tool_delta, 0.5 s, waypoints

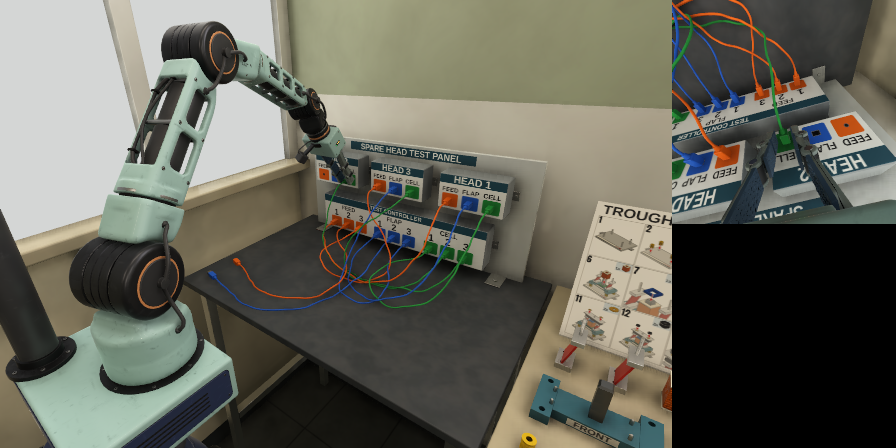R 14 338 1088, 35 82 45, -78 -1 62, 25. Base. Camera 570, -1 41 91, 100 3 0

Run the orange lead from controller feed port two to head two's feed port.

R530516439487500481500 B500500500
